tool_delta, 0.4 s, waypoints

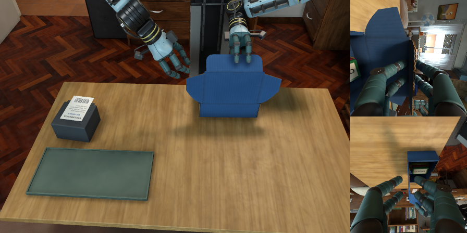R 7 582 758, 58 82 0, 4 -3 100, 22, tips 19 -19 132, 19 19 131, -19 19 131, -19 -19 131. L 198 589 793, -2 28 -96, -1 -96 -28, 9, tips 19 15 131, 19 -10 130, -19 -11 130, -19 14 131. Base. Camera 802, -2 73 69, 100 2 0

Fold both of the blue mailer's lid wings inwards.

R500500500500500500501t500500500i500501500m500500500r500500500 L509524473546497499514t500505500i500492501m500493501r500505500 B500500500
